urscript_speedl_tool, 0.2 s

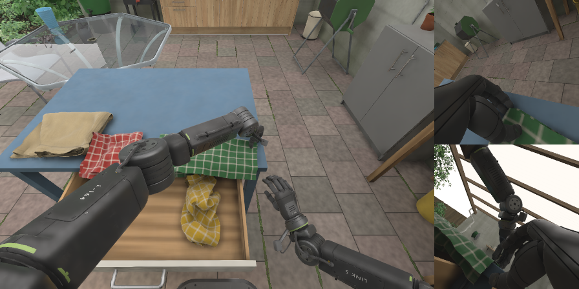R 162 567 293, -39 40 83, -17 -91 37, 40, tips 13 13 104, 17 66 105, 3 66 105, -10 66 103, -23 68 92. L 143 560 477, 0 100 0, -60 0 -80, 26, tips 13 -19 105, 18 -57 106, 3 -57 105, -10 -58 102, -23 -57 91. Base. Head 0 50. Camera 1363, 0 77 64, 100 0 0

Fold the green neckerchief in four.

speedl(in_tool([0.000, 0.000, 0.000, 0.00, 0.00, 0.00]), a=5) # right
rq_move(127) # right
set_thumb([0.000, 0.000, 0.000]) # right
set_index([0.000, 0.000, 0.000]) # right
set_middle([0.000, 0.000, 0.000]) # right
set_ring([0.000, 0.000, 0.000]) # right
set_little([0.000, 0.000, 0.000]) # right
speedl(in_tool([0.003, 0.010, 0.000, 0.00, 0.00, 0.00]), a=5) # left
rq_move(202) # left
set_thumb([-0.002, -0.019, 0.000]) # left
set_index([0.000, 0.019, 0.001]) # left
set_middle([0.000, 0.016, 0.000]) # left
set_ring([0.000, 0.016, 0.000]) # left
set_little([0.000, 0.020, 0.000]) # left
set_base([0.000, 0.000, 0.00])
set_head([0.00, 0.00])
